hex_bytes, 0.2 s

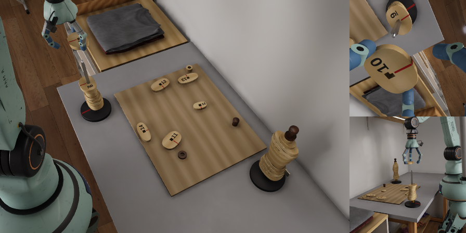R -314 631 772, 1 100 1, -85 0 52, 81, tips 0 -52 146, 37 22 146, -45 26 146. Base. Camera 961, 2 80 60, 100 -2 0

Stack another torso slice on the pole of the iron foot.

8397E385480080080087C8008008008008008007FD810809800800800
